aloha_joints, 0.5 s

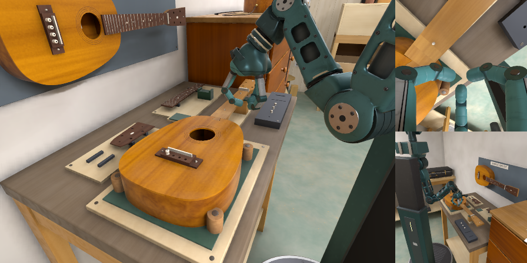R joints 85 4 130 34 -107 141, 167 -304 100, 0 0 -100, -88 47 0, 20, tips 0 -18 136, 16 9 136, -16 9 136. Torso joints 745. Base. Camera 457 192 343, -25 -83 -50, -95 30 -2
[1.481, 0.075, 2.266, 0.599, -1.859, 2.466, 0.14, 0.000, -0.018, 0.136, 0.016, 0.009, 0.136, -0.016, 0.009, 0.136, 0.745, 0.000, 0.000, 0.000]

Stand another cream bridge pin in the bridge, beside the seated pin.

[1.763, 0.146, 2.061, 0.551, -1.719, 2.425, 0.14, 0.000, -0.018, 0.136, 0.016, 0.009, 0.136, -0.016, 0.010, 0.136, 0.745, 0.000, 0.000, 0.000]
